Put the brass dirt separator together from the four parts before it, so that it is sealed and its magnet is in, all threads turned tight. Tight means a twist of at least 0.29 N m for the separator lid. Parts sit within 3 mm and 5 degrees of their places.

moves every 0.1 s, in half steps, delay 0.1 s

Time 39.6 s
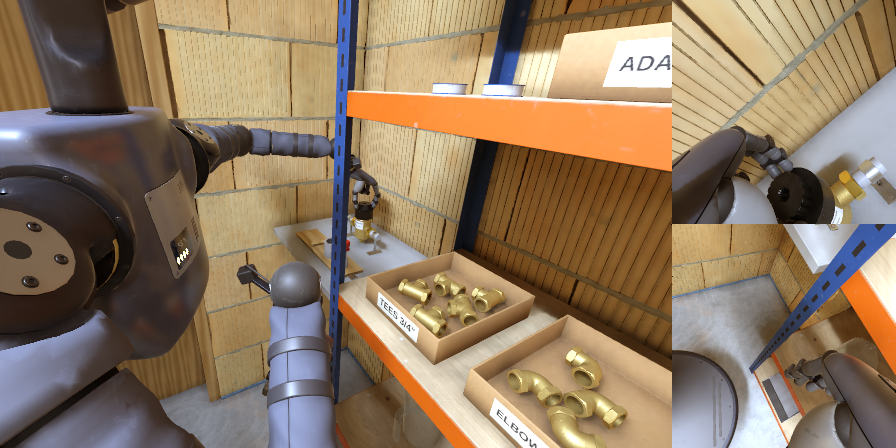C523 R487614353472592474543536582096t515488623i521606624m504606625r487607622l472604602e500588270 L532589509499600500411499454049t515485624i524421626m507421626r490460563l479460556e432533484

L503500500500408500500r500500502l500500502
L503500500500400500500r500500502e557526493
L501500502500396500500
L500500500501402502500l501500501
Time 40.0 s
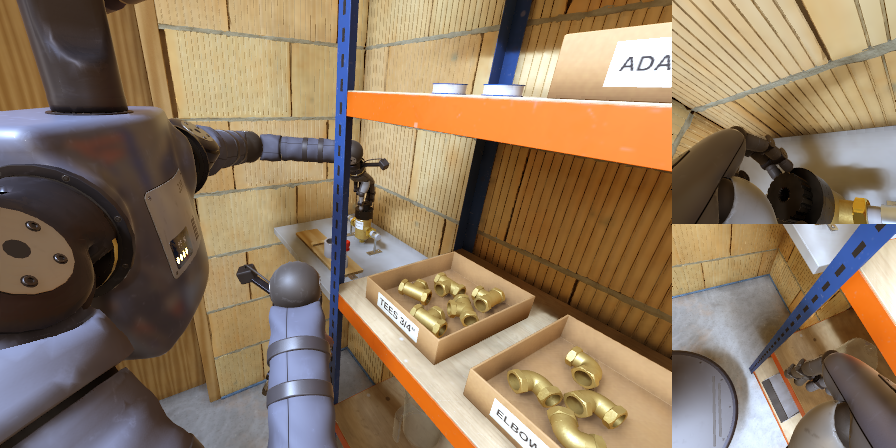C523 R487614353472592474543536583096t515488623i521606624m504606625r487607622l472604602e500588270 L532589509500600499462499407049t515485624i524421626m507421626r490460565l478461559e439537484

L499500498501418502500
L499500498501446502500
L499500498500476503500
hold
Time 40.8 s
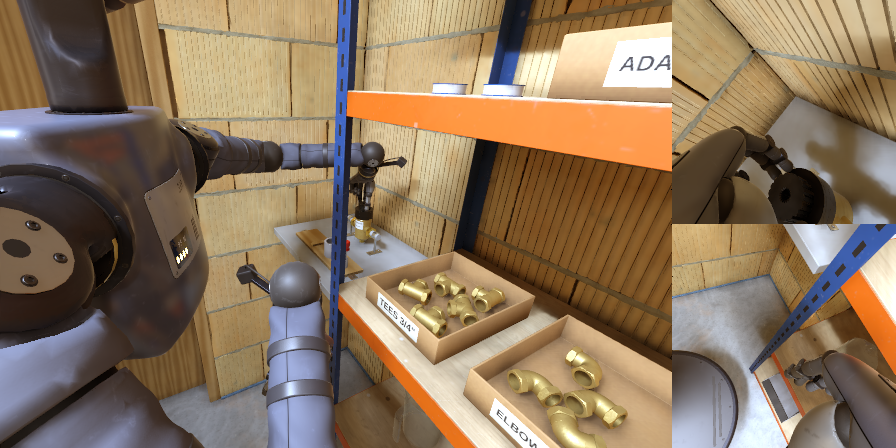C523 R487614353472592474543536582096t515488623i521606624m504606625r487607622l472604602e500588270 L532588509499600500514500401048t515485624i524421626m506422626r490460566l479461559e455544480

Lt500495500i500506500m500506500
L500500500500502500500t500501500i500506500m500506500
L500498500500506500500i500506500m500501500
L500500500500512500500t500496499i500502499m500502499
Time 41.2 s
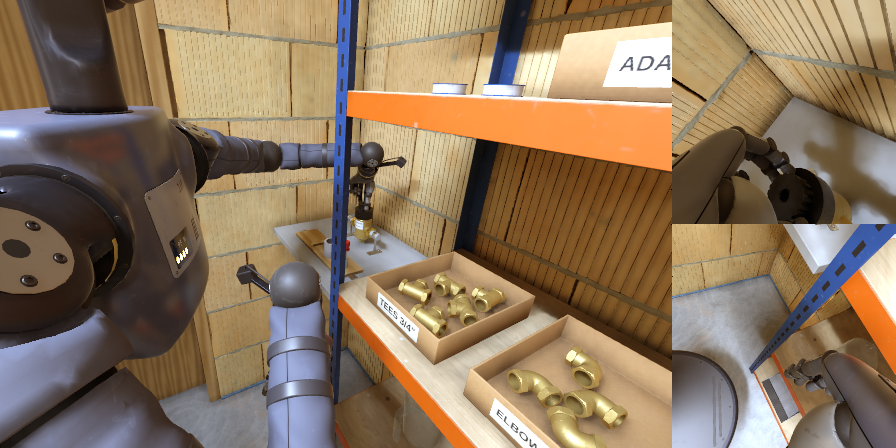C523 R487614353472592474543536582096t515488623i521606624m504606625r487607622l472604602e500588270 L532589510500600500512500401040t515483625i524428626m506428626r490460566l479461559e454543480

L502500499500528500500t500488498i499504499m500504498r500500498l500500499
L500498497500548500500t501482497i499506499m500507498r500500497l500500497
L499498498500576500500i499508499m500507498
L500498500500598500500t500484497i499509498m500509497r500500497l501500497
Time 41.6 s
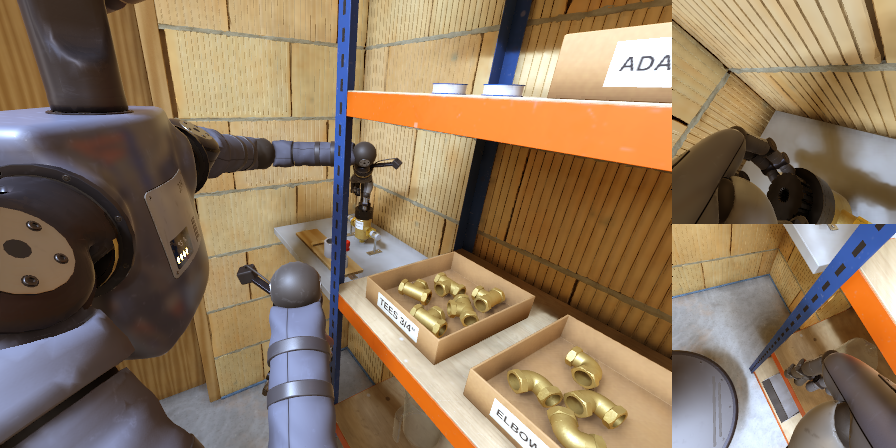C523 R487614353472592474543536582096t515488623i521606624m504606625r487607622l472604602e500588270 L532589509499600500491500400037t516480624i524428626m506429625r490460564l479460558e449542482

L500498500499602498500t500483496r500500497
L500498500499598498500t500482496i499510497l501499498
L500498500499590498500i499510498r500500497l500500498
L500498500499580498500l500500498
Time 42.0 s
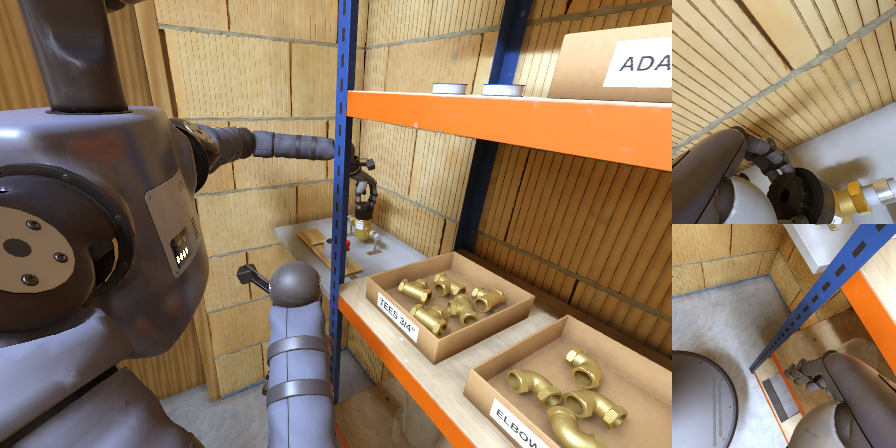C523 R487614353472592474543536582096t515488623i521606624m504606625r487607622l472604602e500588270 L532589509499600500426499433037t516480624i524428625m506429625r490460561l479460555e434535484

L500498500499576498500
L500498500499574498500r500499498l500499498
L500498500502574499500e524506500
L500498500502576499500
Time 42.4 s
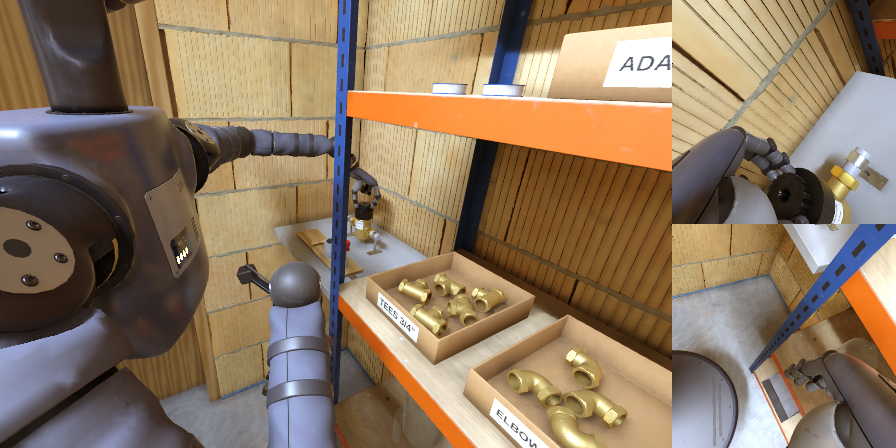C523 R487614353472592474543536582096t515488623i521606624m504606625r487607622l472604602e500588270 L532589509499600499401499486036t516480624i524428626m506429625r490460559l479460553e433534484

L500498503500584500500t499482496r500499499l500499499
L500498503500590500500
L500498503500586500500
L500498503500576500500r499499499
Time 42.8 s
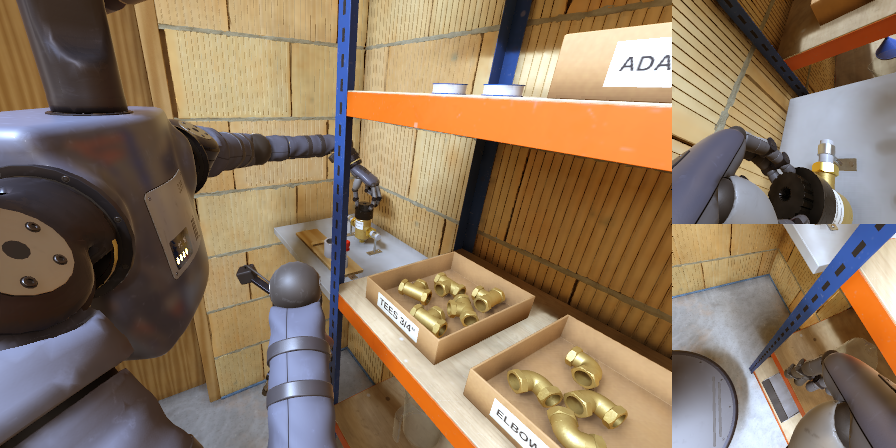C523 R487614353472592474543536582096t515488623i521606624m504606625r487607622l472604602e500588270 L532589509500600500415500553036t517480624i524428626m506429625r490459557l478458551e446539483

L500498500500550500500
Lt496483496r500499499
hold
hold
